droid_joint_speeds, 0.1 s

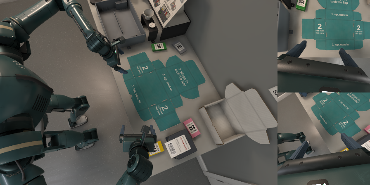R joints 65 77 -56 110 112 -68 -40, 445 -265 1015, 24 60 -77, 93 -36 1, 110. L joints 90 36 -90 114 61 -80 70, 502 87 971, 51 -8 -86, -18 -98 -1, 110. Torso joints 371. Base. Camera 378 -329 1682, 18 30 -94, 93 -36 7

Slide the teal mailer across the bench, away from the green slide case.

[-0.08, -0.49, -0.08, -0.68, 0.32, -0.09, 0.54, 0.04, -0.23, -0.54, -0.05, -0.96, -0.05, 0.16, -0.09, 0.20, 0.001, 0.000, 0.000, 0.00]
